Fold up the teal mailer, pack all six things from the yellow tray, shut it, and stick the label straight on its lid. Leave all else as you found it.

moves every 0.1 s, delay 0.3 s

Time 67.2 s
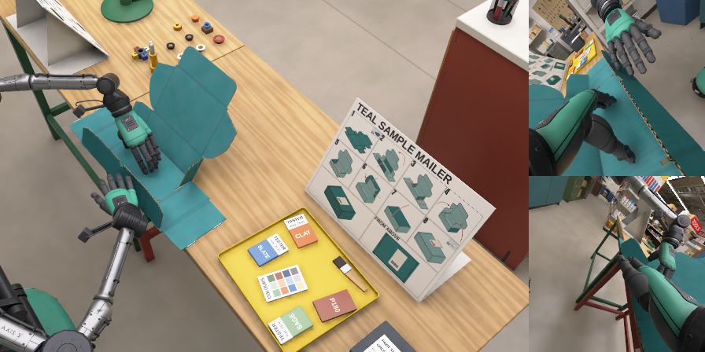C552 R408806456489597524460474588030t556604574i527644596m504654601r482645597l461625579e408762344 L411802504502600499438502579096t514511623i521394624m503392625r488393622l472395602e316750517

R503509502l496497505 Lt502500500m503504501
Rr498497504l496495506
R501504500r498496504l496493508 L499506501m503504501
R494493496496502502500r497496505
R486482490497503503500r497496504l496493509 Lm503505501
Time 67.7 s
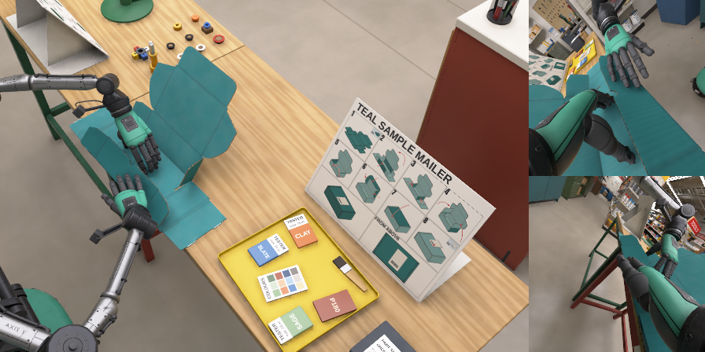C552 R411810458491596526459473587030t556604574i527644596m504654601r484647594l460628577e407764346 L411802503502600499438502579096t515512623i521394624m503392625r488393622l472395602e316750517

R478479483r499499501l497495506
R471484476r501501499l498497504 Lt501499500m502506501
R467497473r501502498
R467507474 Lt501498501m501507502
R478508484l503501500 Lt501497501
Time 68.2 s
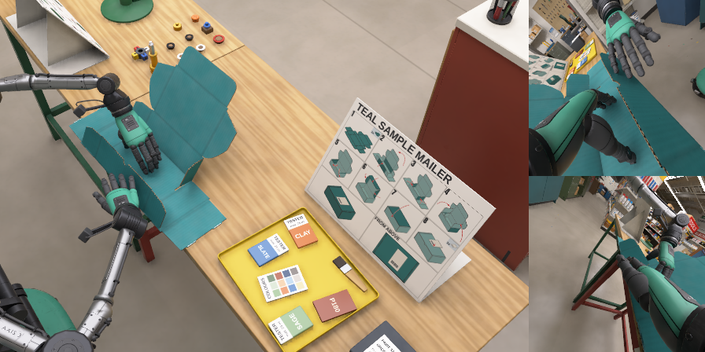C552 R404803453491596525462473589030t556604574i527644596m504654601r481643599l457622585e406758337 L411802504502600499438502579096t516512623i521394624m505392625r488393622l472395602e316750517

Rl504502499
R500501500l504502499 Lm501507502
Re502496501 Lt501497501m501508502
R500500500 Lt501496501
hold
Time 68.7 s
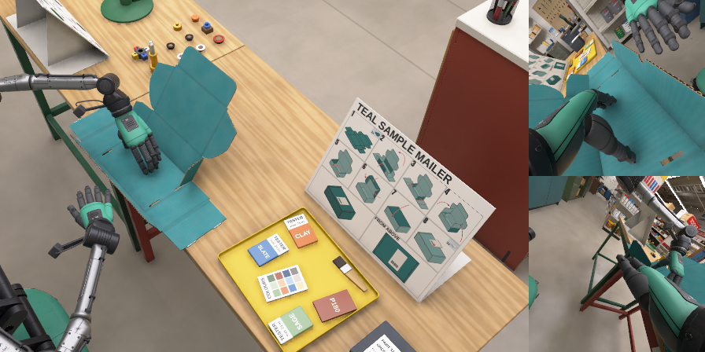C552 R392805444490597524462474589030t556604574i527644596m504654601r482645598l459622586e402755330 L411802504502600499438502579096t516512623i521394624m504392625r488393622l472395602e316750517

Lt501496500m501509501
hold
Lt500497500
Lm501509502
hold
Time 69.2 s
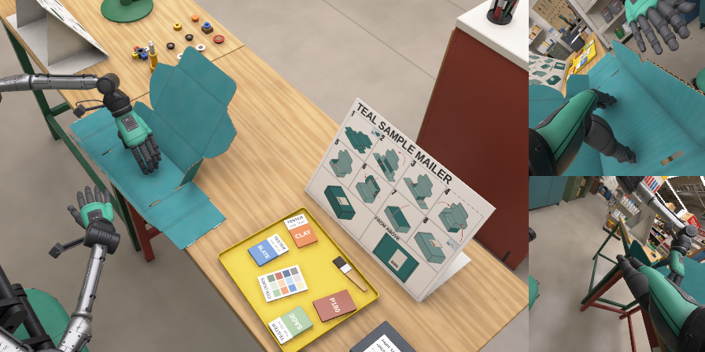C552 R392805444490597524462474589030t556604574i527644596m504654601r482645598l460623585e403754330 L411802504502600499438502579096t516511623i521394624m504392625r488393622l472395602e316750517

hold
Lm500509502
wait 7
Lt499498501
hold
hold
hold
hold
hold
Lt500497500m501508501
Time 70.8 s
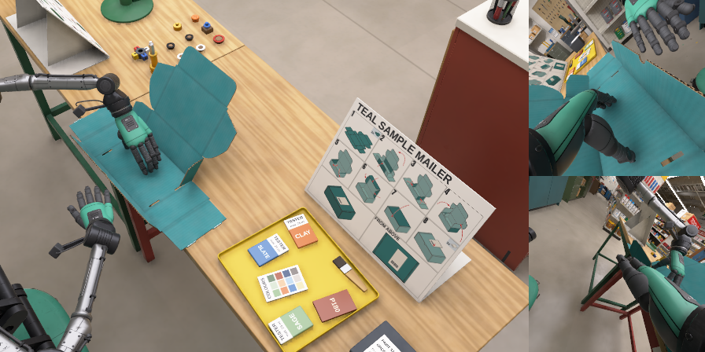C552 R392805444490597524462474589030t556604574i527644596m504654601r482645598l460623585e403754330 L411802503502600499439502579096t515510623i521394624m504394625r488393622l472395602e316750517

Lt500498500
hold
Lm501507502
hold
hold
hold
Lm500507501
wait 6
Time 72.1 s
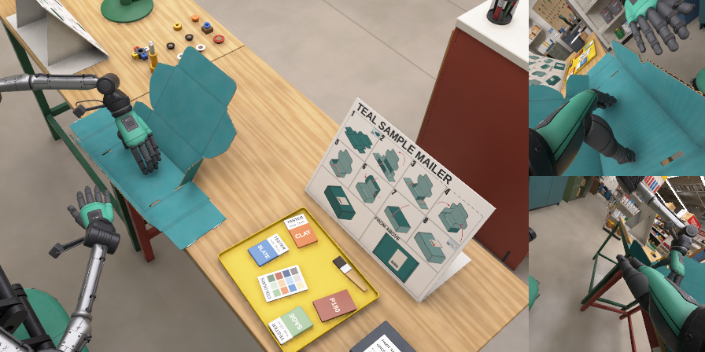C552 R392805444490597524462474589030t556604574i527644596m504654601r482645598l460623585e403754330 L411802503502600499439502579096t515510623i521394624m504394626r488393622l472395602e316750517

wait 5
Lm500506502
hold
hold
hold
Lt499498500
hold
Lm501506501
R501500500
R511500488499502500500 L499507501
R524499471498505499500 L499509501t500498501
R532498460497507499500
R534498457496508499500 L498511501m500506501
R535498458496508499500
R535499459496508499500
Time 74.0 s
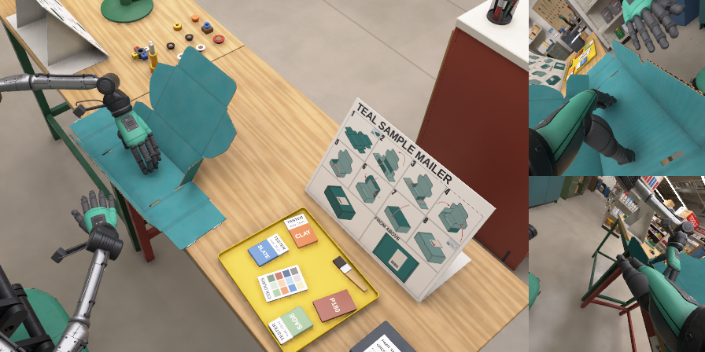C552 R399804436492597523466476591030t556604574i527644596m504654601r482645598l460623585e398748322 L411802503502600499439502579096t516510622i521394624m504394625r488393622l472395602e316750517

R538502464495510499500
R541506469495513499500 Lm500505502
R528513488496514500500
R507520512497514500500
R503514524498509500500
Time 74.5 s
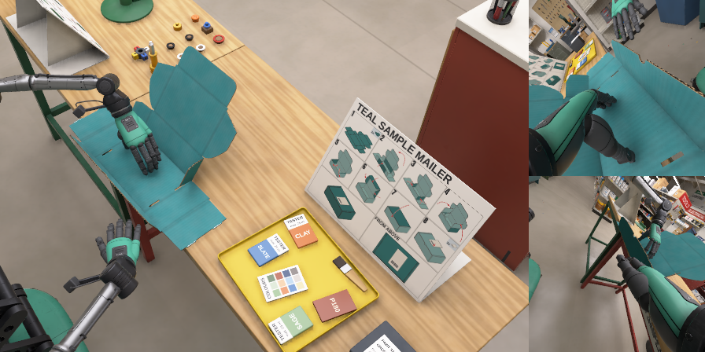C552 R418804414497599517482483597030t556604574i527644596m504654601r482645598l460623585e389736312 L411802503502600499438501579096t515510623i521394624m504394625r488393622l472395602e316750517

R515500522 Lm501505502
R522491520500501499500
R520489523 Lm501505502
R514491528
R508494531
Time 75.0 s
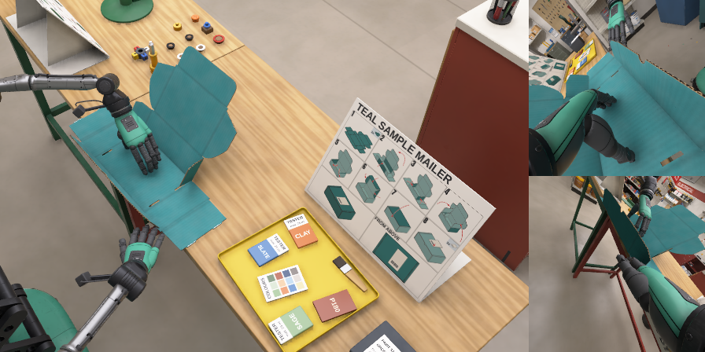C552 R427808419499599513498487599030t556604574i527644596m504654601r482644598l460623585e395743317 L411802503502600499439502579096t515510623i521394624m504394625r488393622l472395602e316750517

R503499530e513512519
R500503527m499501499 Lm500504501
R498504523500498500500m499501499
R495503518500496500500i500500501
R495501514500494500500
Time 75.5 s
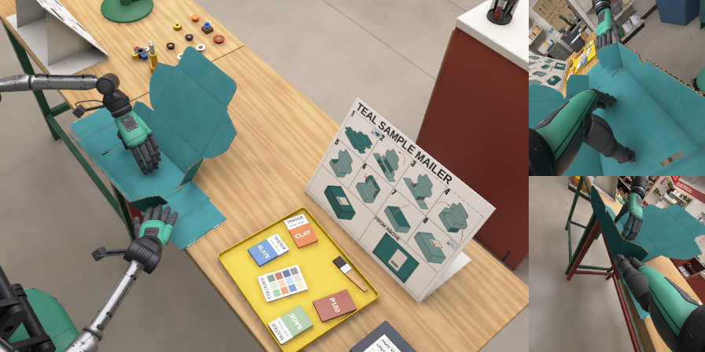C552 R432805433500599514499486599029t556604574i527644596m505653603r482645598l460623585e402751328 L411802503502600499438502579096t515510623i521394624m504394625r488393622l472395602e316750517

R495501512500492500500i501500500
R495502510500491500500m501500500
R494503508500491500500i502502497
R495503506500493500500t501500500i502501498 Lm500503502
R499502503500497500500t500501500
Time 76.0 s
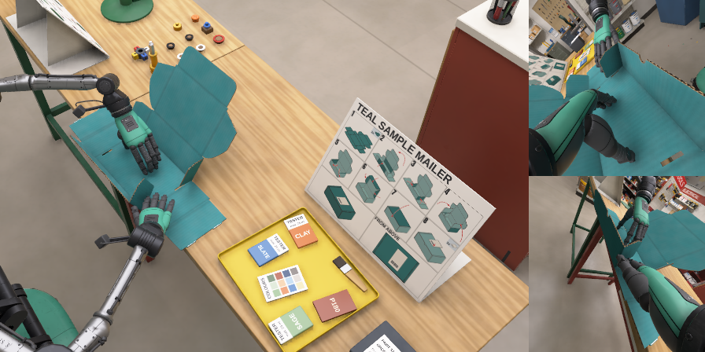C552 R429806441498599514489486598029t556604574i526643598m504654601r482645598l460623585e405755334 L411802503502600499439502579096t515510623i521394624m504394625r488393622l472395602e316750517

R503499498500504500500
R508498493500510500500i502500500 Lt501498500
R513497485500513500500i502501500
R516497478500513500500
R512498482499510500500
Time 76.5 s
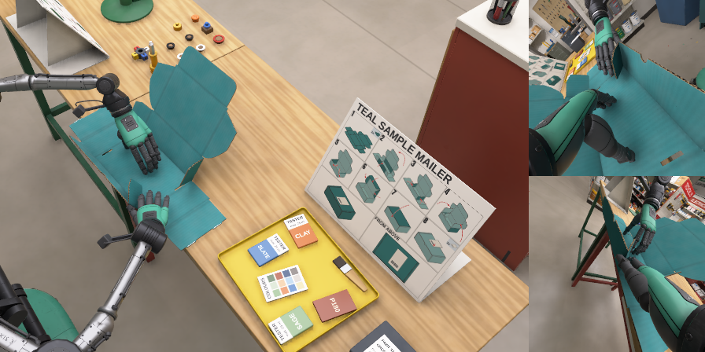C552 R428806442498599514486486598031t558603574i526643596m505654601r482645598l460623585e405755334 L411802503502600499439502579096t515510623i521394624m504394626r488393622l472395602e316750517

R505499492i499500500
Ri499501499
hold
Lm500504501
hold
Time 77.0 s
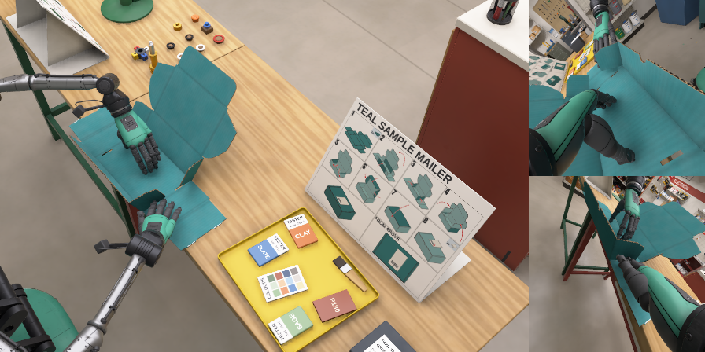C552 R433805434500599514502486599030t555604574i528644597m505654601r482645598l460623585e402751328 L411802504502600499439502579096t515509622i521394624m504393626r488393622l472395602e316750517

R502501501
hold
hold
R501501501
hold
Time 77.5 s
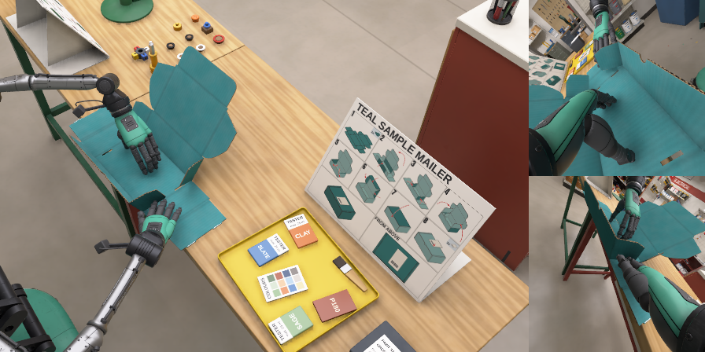C552 R433805434500599514502486599030t555604574i527645595m505654601r482645598l460623585e402752328 L411802503502600499439502579096t515510622i521394624m504394625r488393622l472395602e316750517

hold
R501501501
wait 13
R499497479500501500500
R495495457500503500500
R487499450500505500500 Lm500504501
R481508457500507501500
R480526473500509501500 L499511501
R484539491499510501500
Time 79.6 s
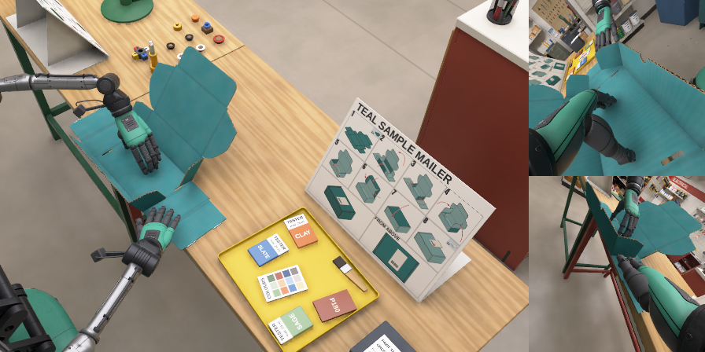C552 R431804422501599514505486599030t555604574i527645595m505654601r482645598l460623585e394742317 L411802503502600499439502579096t516510622i521394624m504394625r488393622l472395602e316750517

R491535512499511501500
R498521527500512500500
R501502524500508500500
R502487512
R503482505
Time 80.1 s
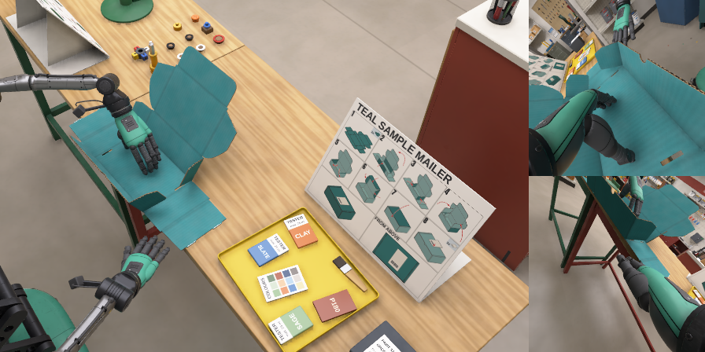C552 R423818416503599514523486596030t555604574i527645595m505654601r482645598l460623585e392742315 L411802503502600499439501579096t515510622i521394624m504394625r488393622l472395602e316750517

R504483504
R505484504500499499500m499501499 Lm500504502
R505483505500498500500
R505482506500497500500
R505482508501496500500m497502497
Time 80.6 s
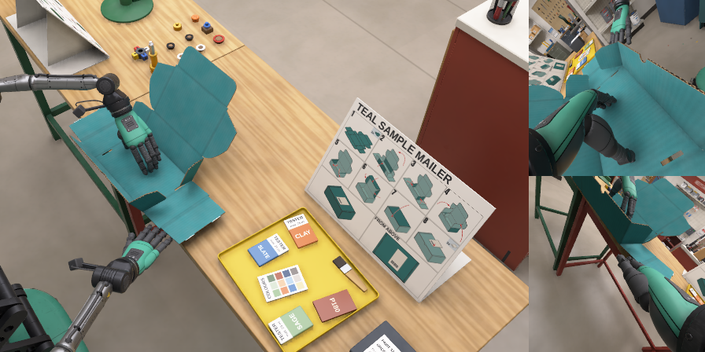C552 R424812421504599513527486595029t555604574i527645595m506652604r482644598l460623585e393742316 L411802503502600499439501579096t515510622i521394624m504394625r488393622l472395602e316750517

R505482509501494500500m497504494
R504482511501492500500
R502484513501491500500m496506494 Lm502504502
R501485515501491500500m497505494 Lm503504502
R499488517500490500500m498504495
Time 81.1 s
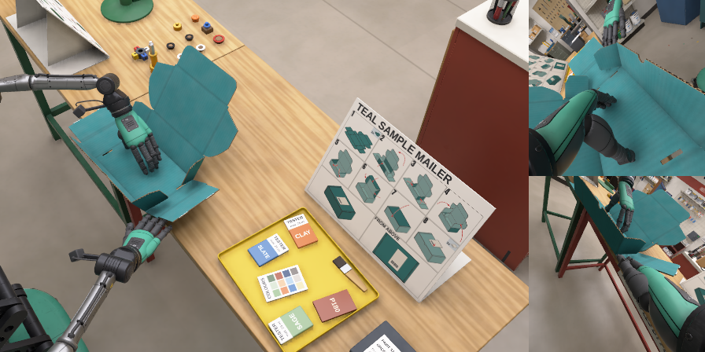C552 R425803424503599513519487597028t555604574i527645595m506648607r482645598l460623585e394743317 L411802504502600499438502579096t516509622i521394624m502394625r488393622l472395602e316750517

R497492516500491500500m501506493
R498496511500494500500 Lm503504501
R500499504i500499501m503506494 Lm503504501
R507504493 Lm504504501
R514508484m504503497
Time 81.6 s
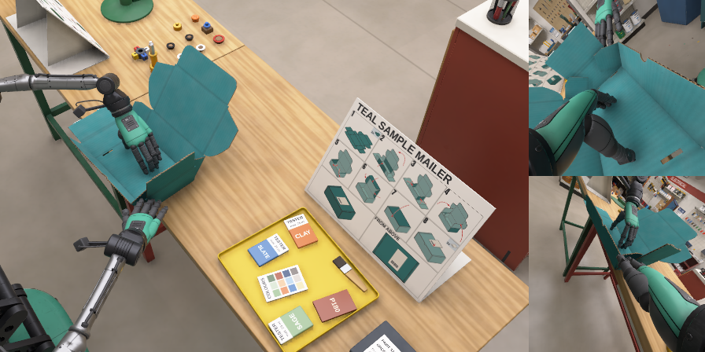C552 R425797431501599514503486599030t555604574i527645596m500653601r482645598l460623585e399747322 L411802504502600499438502578096t516509622i521394624m503394626r488393622l472395602e316750517

R519511480500499500500i500501499m505502498 Lt499498500
R520512477500498500500i500499500
R511507467500495500500m503500499
R501499460500493500500i500499501m501498502
R495484468499490500500m499496505
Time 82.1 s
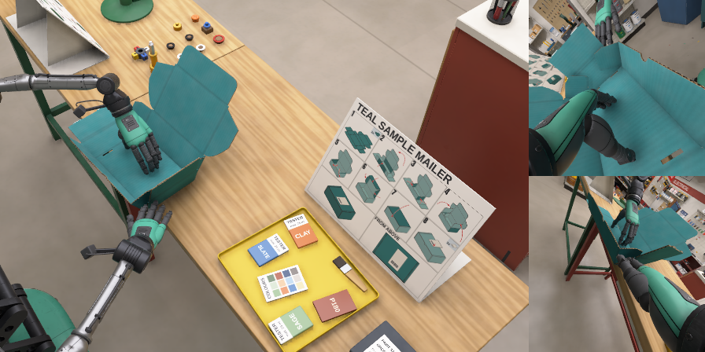C552 R431800425500599514501486599032t555604574i527645596m504658597r482645598l460623585e396745319 L411802504502600500438502578096t516509622i521394624m503393625r488393622l472395602e316750517

R495471483497488500500
R496461500496487500500
R497456513496488500500 Lm504505501
R497454518496488500500 Lt499499501
R498458517497489500500e521513523
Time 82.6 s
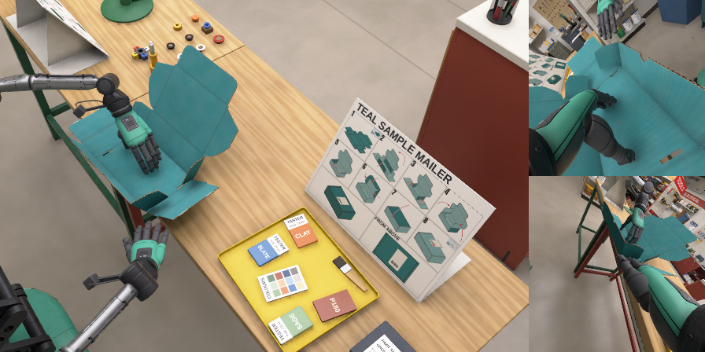C552 R430793410499599512485488598030t555604574i527643597m505654601r482645598l460623585e391737314 L411802504502600500438502578096t516509622i521394624m504393625r488393622l472395602e316750517

R499474511498493500500 Lm503505502
R500490505
Lm502505502
hold
hold
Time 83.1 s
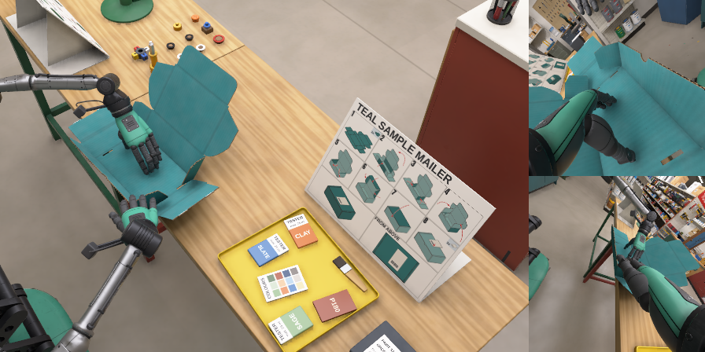C552 R429774416498600507468493594029t555604574i527643597m505654601r482645598l460623585e399742322 L411802504502600500438501578096t516510623i521394624m505394625r488393622l472395602e316750517

R501501501
hold
Lm501504501
hold
Lt498498500
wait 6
Lt499498500
hold
hold
Lm501505502
hold
hold
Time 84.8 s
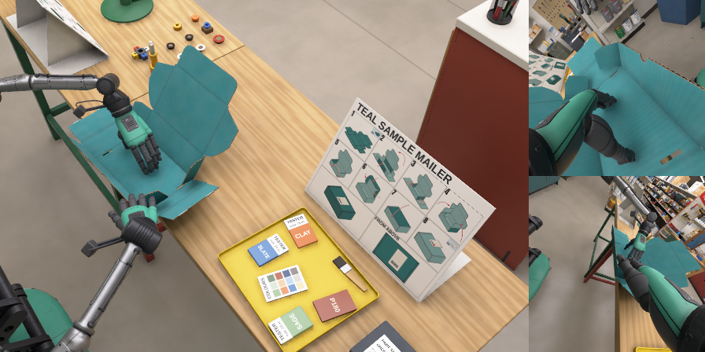C552 R429774417498600507468493594029t555604574i527643597m505654601r482645598l460623585e399742322 L411802504502600499438501578096t515509622i521394624m504393625r488393622l472395602e316750517

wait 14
Rt502499501i500499501m500499501 Lt500499501
Rt517484510i498492509m499494506r501499502
Rt522456528i497482517m499482515r502490509l502497503
Rt504426544i495473522m499468520r503481516l505492509 Lt500498500
Rt463409543i496473518m500465516r504476517l509486514
Rt442422525m500471510r503478513l510485513
Rt455454507i499488505m500483503r502485508
Rt478477497m500492501r501486505l503494504
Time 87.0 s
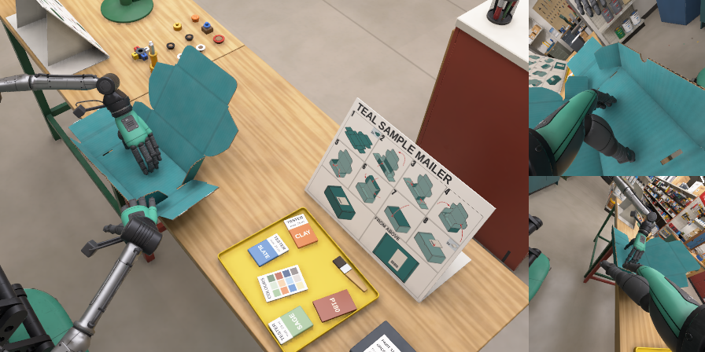C552 R429774416498600507468493594058t574552608i523622616m504630619r484632610l463618591e399742322 L411802503502600499438502579096t515510623i521394624m504394625r488393622l472395602e316750517

Rt489491497
hold
Lm502505501
hold
hold
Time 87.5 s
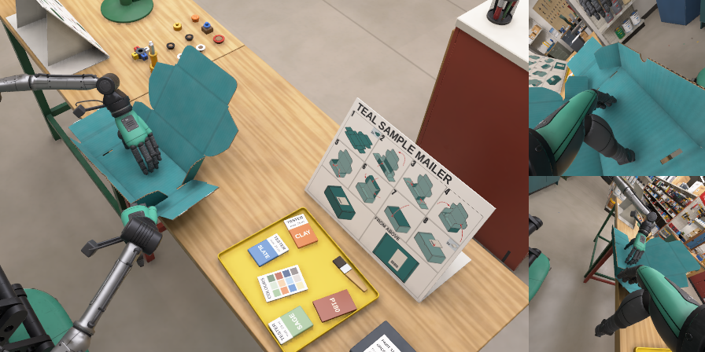C552 R429774416498600507468493594096t518488623i521605624m504606625r487607621l471604602e399742322 L411802504502600499438502579096t515509622i521394624m504394625r488393622l472395602e316750517

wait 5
R499499519499496500500t500510502i500490502m500495501r500495500l500497502 L497499501501496502500
R498497536499493500500t500511502m500489501r500489500l500493504 L496486501501492502500
R497495544498491500500m500488500r500488500l501492504 L497467501500494501500t500502501e492481508
R495494543498491499500t500506500i500495500m500489500r500490500l501492504 L497454500t500504501m499497500e496476505
R494495542499492499500t500504500i500496500m500496500l500497501 L495449499m498496499
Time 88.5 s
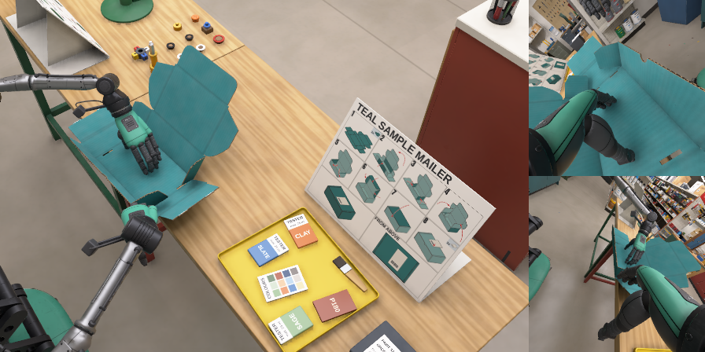C552 R428773421497600506464493593095t515492624i521600625m504604625r487604622l472603603e404747329 L410801504501600500435500576096t515508623i521394624m505397626r488393622l472395602e314749519

R495496542500492499500t500504500m500497500l500499501 L492452502500499500500m498496499
R495498543499492499500t500503500l500498501e512501546 L482464513500496500500
R494499545499492499500t500509500i500496500m500497499 L470478524499493500500
R492501548499492499500t500501500i500501500m500499500 L464490532498491499500
R490504550499493498500t500507500i500497500m500498500 L463498534498490498500e455501515
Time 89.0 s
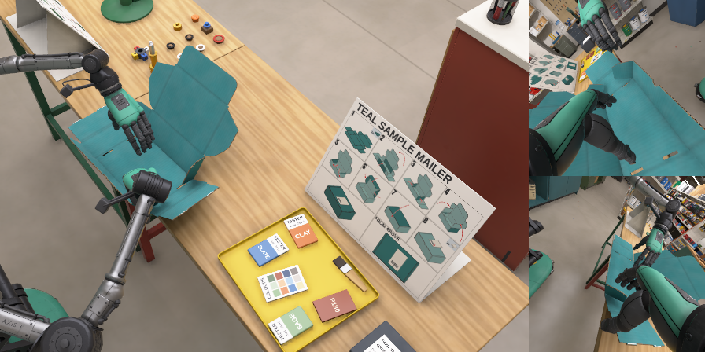C552 R427771444497600503450496587076t515501625i521592626m504592626r487592621l472594607e413751354 L407778504501600500431501573096t515512623i521394624m504394626r488393622l472395602e309738522

R490505551500493498500t500496500i500501500m500501501 L466505536498488497500e454502511
R491507550500493499500t500497500i500499500m500501500 L469511537497487497500e458506508
R491510548500493499500 L471516537497486497500e459508504
R492518544500494499500 L472520538498486497500e463509502
R496529531500496498500 L473518539498486496500e465506500
